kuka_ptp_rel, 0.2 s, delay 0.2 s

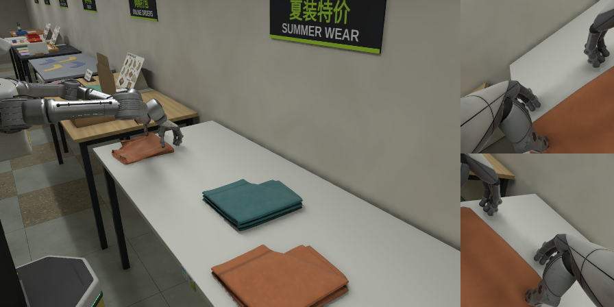R joints 82 36 -95 85 59 -51 74, 757 -62 837, -13 1 -99, 98 14 -13, 60, tips 12 13 134, 25 89 135, 7 89 135, -12 89 131. L joints 68 41 -75 86 52 -62 65, 766 140 837, -13 -3 -99, -99 5 12, 60, tips 12 -13 134, 25 -89 135, 7 -89 135, -12 -90 132. Torso joints 681. Base. Camera -52 -1785 1587, 52 75 -40, 81 -58 -4

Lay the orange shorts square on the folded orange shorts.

R: PTP_REL {A1 -0.01, A2 -0.07, A3 -0.01, A4 -0.17, A5 0.08, A6 0.06, A7 -0.11}
R: GRIP(59.7)
L: PTP_REL {A1 0.02, A2 -0.05, A3 0.00, A4 -0.11, A5 0.06, A6 0.03, A7 -0.07}
L: GRIP(59.8)
